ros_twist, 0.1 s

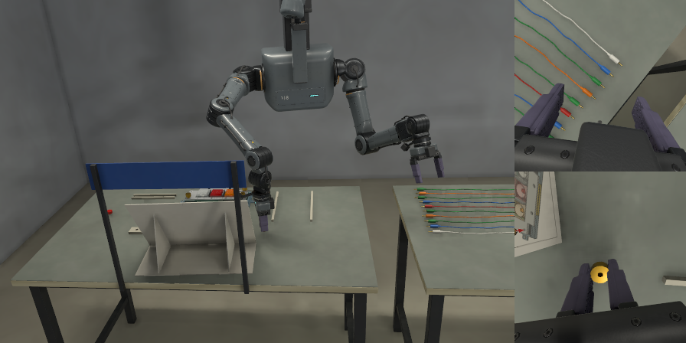R 576 -215 42, 0 0 -100, -99 -11 0, 23. L 553 435 187, 39 15 -91, 34 -94 0, 94. Base. Camera 2116 -220 958, -91 0 -40, 3 100 -7

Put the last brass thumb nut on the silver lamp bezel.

right_twist: {linear: {x: -0.104, y: -0.091, z: 0.159}, angular: {x: 0.02, y: 0.02, z: 0.67}}
right_gripper: {position: 0.015}
left_twist: {linear: {x: 0.000, y: 0.000, z: 0.000}, angular: {x: 0.00, y: 0.00, z: 0.00}}
left_gripper: {position: 0.094}
cmd_vel: {linear: {x: 0.000, y: 0.000}, angular: {z: 0.00}}
